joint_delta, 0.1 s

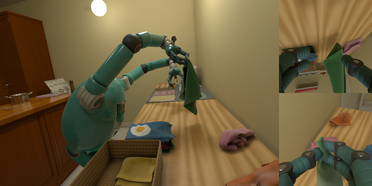R joints 168 26 -104 67 90 -116 -152, 562 -46 1146, 48 -67 -57, -85 -51 -13, 0, tips 0 -12 145, 12 4 147, -12 3 147. L joints 127 98 -83 102 -37 67 22, 516 220 989, 11 -71 -70, 99 -1 16, 50, tips 0 34 145, 12 -33 147, -12 -33 147. Torso joints 321. Base. Camera 512 -887 1156, -24 95 -18, 97 22 -12

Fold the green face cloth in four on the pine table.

R502489482501493497479500t500515493i500488494m500487494 L499500500500500499500500t500500500i500500500m500500500 B500500500
